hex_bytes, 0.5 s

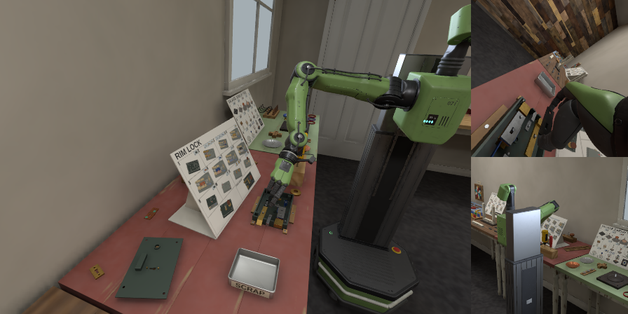R 146 471 614, -34 94 -10, -29 -20 -94, 37, tips 14 11 124, 16 81 125, 7 45 62, -11 43 56. Base. Camera 550, 2 45 89, 100 -3 0

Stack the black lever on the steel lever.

A076D8922997852810C74800800800800800800800800800800800800800800800
